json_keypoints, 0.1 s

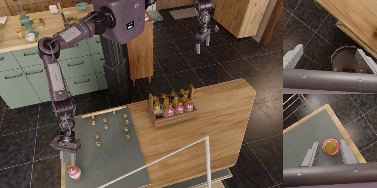R 357 -766 165, 23 -44 -87, -89 -46 0, 42. L 473 312 283, 17 0 -99, -3 -100 0, 110. Base. Camera 947 -859 1070, -48 52 -71, 77 64 -5
{"right": {"points": [329.0, -712.6, 268.9, 384.2, -751.1, 164.8, 329.1, -780.0, 164.9]}, "left": {"points": [452.8, 312.5, 401.1, 471.0, 247.1, 282.8, 475.4, 377.0, 283.0]}, "base": [0.0, 0.0, 0.000]}

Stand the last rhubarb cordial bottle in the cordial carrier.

{"right": {"points": [328.8, -712.2, 244.4, 384.2, -750.7, 140.3, 329.1, -779.6, 140.3]}, "left": {"points": [453.3, 312.4, 401.0, 471.4, 247.0, 282.7, 475.8, 376.9, 282.9]}, "base": [0.0, 0.1, 0.000]}
